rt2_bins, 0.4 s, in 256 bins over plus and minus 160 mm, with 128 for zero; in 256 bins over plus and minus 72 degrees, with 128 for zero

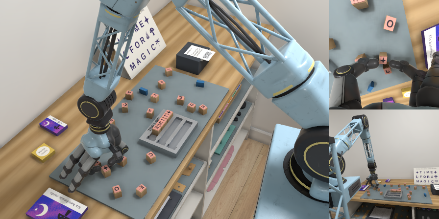R 644 -54 46, 2 3 -100, 57 82 4, 24, tips 0 -25 158, 30 124 157, 0 22 160, -30 124 157. Base. Camera 199 599 996, 26 -69 -67, -94 -35 0

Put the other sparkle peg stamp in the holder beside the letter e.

0 128 127 122 128 128 128 235 128 131 128 128 128 128 128 123 128 128 128 128 128 128 128
